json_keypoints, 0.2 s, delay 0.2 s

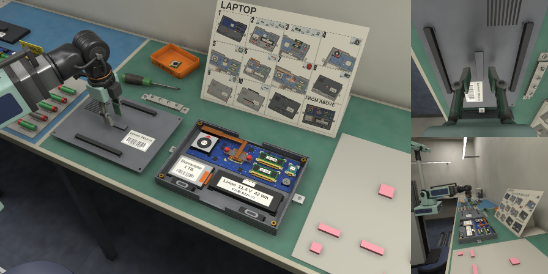R 499 -211 58, 0 0 -100, 100 -1 0, 34. Base. Camera -58 -847 820, 58 35 -74, 46 -88 -6
{"arm": {"points": [498.6, -210.2, 177.7, 471.9, -210.4, 57.6, 525.9, -211.1, 57.8]}, "base": [0.0, 0.0, 0.000]}

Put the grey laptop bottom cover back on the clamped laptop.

{"arm": {"points": [499.5, -210.4, 165.2, 474.1, -209.6, 45.3, 524.0, -210.3, 45.1]}, "base": [0.0, -0.2, 0.000]}
